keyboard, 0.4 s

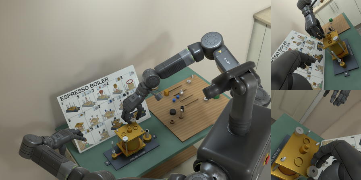R -74 1123 1062, -2 100 -2, -89 -3 -46, 26, tips 15 26 124, 24 68 125, 6 67 125, -10 41 65, -21 39 59. L -318 1072 858, 19 96 21, -61 28 -74, 96, tips 15 12 123, 21 -106 124, 4 -106 125, -13 -107 122, -28 -104 102. Base. Camera 1281, -4 66 75, 100 6 0

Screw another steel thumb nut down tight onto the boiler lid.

R> w1 q37 little 0 0 1
